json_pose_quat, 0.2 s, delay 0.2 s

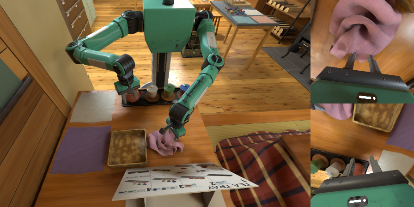R 598 -258 175, 0 1 -100, 42 -91 -1, 46. L 743 -31 18, -1 0 -100, -92 -39 0, 40. Base. Camera 1104 -180 725, -64 7 -76, 9 100 2
{"right": {"position": [0.598, -0.258, 0.175], "rotation": [0.003, -0.977, -0.215, 0.001], "gripper": 0.046}, "left": {"position": [0.743, -0.031, 0.018], "rotation": [0.000, 0.834, -0.552, -0.004], "gripper": 0.040}, "base": [0.000, 0.000, 0.000]}

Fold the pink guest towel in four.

{"right": {"rotation": [0.003, -0.977, -0.215, 0.000]}, "left": {"position": [0.743, -0.031, 0.014]}}
